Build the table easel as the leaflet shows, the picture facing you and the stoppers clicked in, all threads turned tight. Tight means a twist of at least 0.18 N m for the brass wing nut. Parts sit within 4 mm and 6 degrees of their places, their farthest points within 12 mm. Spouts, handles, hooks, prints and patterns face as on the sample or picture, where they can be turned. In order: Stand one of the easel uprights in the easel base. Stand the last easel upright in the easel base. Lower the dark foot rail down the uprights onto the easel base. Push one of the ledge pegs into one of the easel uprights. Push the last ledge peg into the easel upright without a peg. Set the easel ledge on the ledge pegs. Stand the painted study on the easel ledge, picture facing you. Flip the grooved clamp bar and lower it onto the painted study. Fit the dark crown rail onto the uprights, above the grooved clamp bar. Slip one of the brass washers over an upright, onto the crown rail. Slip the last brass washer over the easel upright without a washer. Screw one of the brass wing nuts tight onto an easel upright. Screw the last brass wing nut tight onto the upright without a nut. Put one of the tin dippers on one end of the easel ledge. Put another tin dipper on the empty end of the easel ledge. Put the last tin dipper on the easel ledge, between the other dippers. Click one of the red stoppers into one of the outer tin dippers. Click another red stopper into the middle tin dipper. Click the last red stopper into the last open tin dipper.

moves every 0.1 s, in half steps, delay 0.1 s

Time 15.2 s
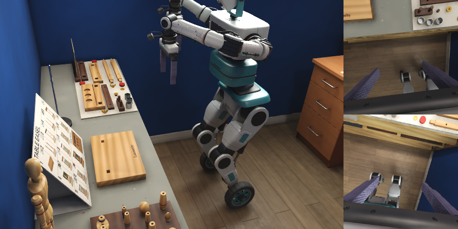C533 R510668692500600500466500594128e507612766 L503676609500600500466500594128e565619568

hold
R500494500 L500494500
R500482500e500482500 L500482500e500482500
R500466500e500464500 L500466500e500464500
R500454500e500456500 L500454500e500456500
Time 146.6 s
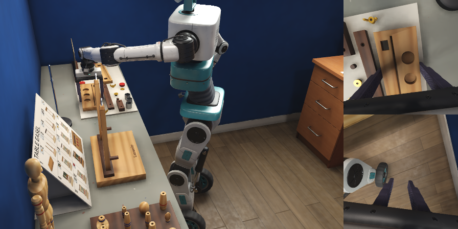C533 R545813716500600500523500597042e581681731 L400727641500600500404500473104e441638582

L501442498500492500500
L504438495502486501500
L504438491502478501500
L507440488501470498500
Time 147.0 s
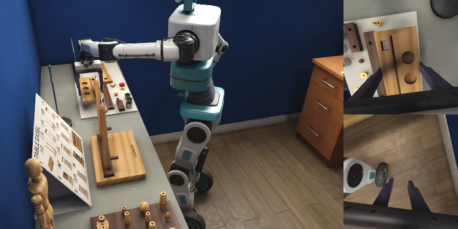C533 R545813716500600500523500597042e581681731 L401716641500600500406500467104e440632579

L507440488501466498500
L508440486500466500500
L508442486500466500500
L508442486500464500500
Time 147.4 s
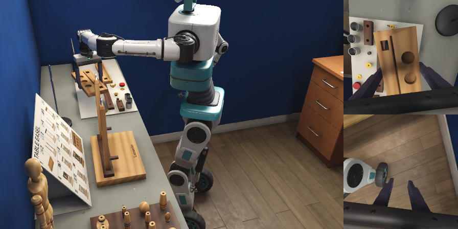C533 R545813716500600500523500597042e581681731 L402703638500600500417500445104e440625574

L506440485500464500500
L506440485500464500500
L508440486500464500500
L508442486500464500500
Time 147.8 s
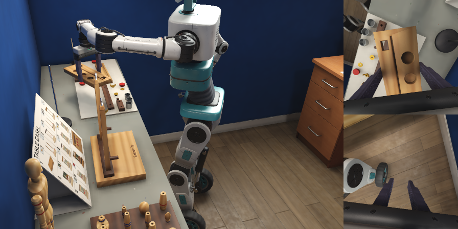C533 R545813716500600500523500597042e581681731 L404692635500600500433500426104e440618569

L508442486500464500500e507464483
L506440485502464501500e507464483
L508440486502466501500e507468483
L508442486500466500500e508468489
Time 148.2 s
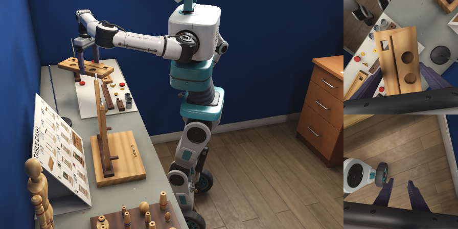C533 R545813715500600500523500597042e581681731 L405679632500600500457500410104e442611565

L506440485500464500500
L506440485500464500500
L509442484500464500500
L509446482500464500500
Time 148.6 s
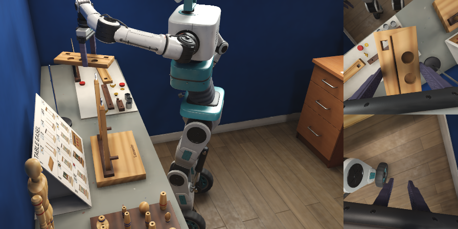C533 R545813715500600500523500597042e581681731 L407665628500600500487500401104e444604563

L511450476500466500500
L515452469500466500500
L519456464499464502500
L520460460500464500500
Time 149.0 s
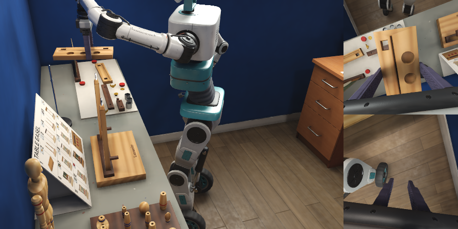C533 R545813716500600500523500597042e581681731 L410654623501600500514500401104e446599558

L521462458500464500500
L521460458500464500500
L521460458500466500500
L521462458498466499500
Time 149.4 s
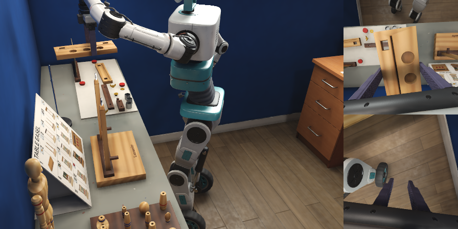C533 R545813716500600500523500597042e581681731 L414646614500600501542501409104e451595549

L520462460498464499500
L518460459499464502500
L521460458499464502500
L521460458500464500500e531472471
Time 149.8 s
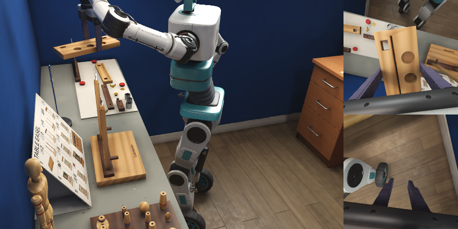C533 R545813716500600500523500597042e581681731 L419637604500600500565500424104e455592542

L521462458498464499500e537466473
L520460460498466499500e533474475
L517464463500470500500e531478478
L515470469499474502500e531478481
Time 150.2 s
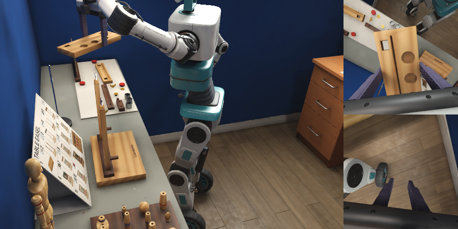C533 R545813716500600500523500597042e581681731 L424629595501600500584500446104e462586536

L511478478497482500500e521486488
L507486488498488499500e511492496
L502492494
hold
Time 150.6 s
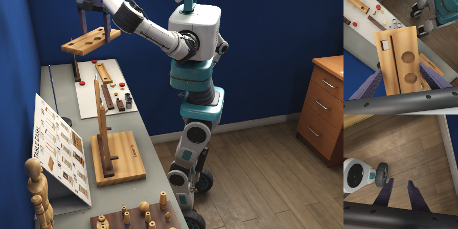C533 R545813716500600500523500597042e581681731 L426624590500600500591500459104e467583533

L500498500499500502500
hold
hold
B500500501
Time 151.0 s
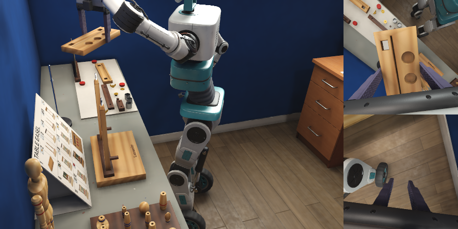C533 R545813716500600500523500597042e581681731 L426624590500600500592500460104e467583533

B500500509
B500500524
L502498497 B500500540
R497500500 B500500554
